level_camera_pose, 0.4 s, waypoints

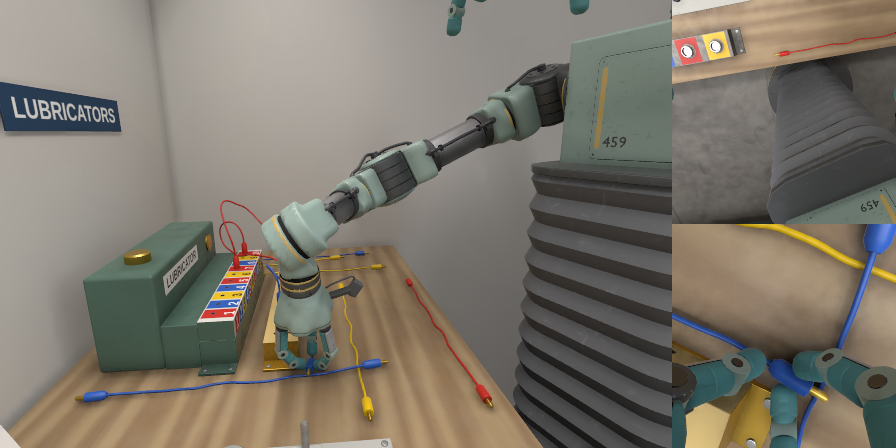R -55 367 574, 3 97 25, -9 25 -96, 18, tips 0 -22 147, 14 7 147, -12 7 147. L 196 -134 488, 0 100 0, -41 0 91, 142, tips 0 82 147, 71 -41 147, -71 -41 147. Base. Camera 384, -1 23 97, 100 3 0
R486592394503597525491525404018t500500500i500500500m500500500 L549466372500600500459500591142t500500500i500500500m500500500 B500500500

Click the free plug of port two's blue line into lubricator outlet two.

R486592394503597526491526404022i494499498m492509501 L549467372
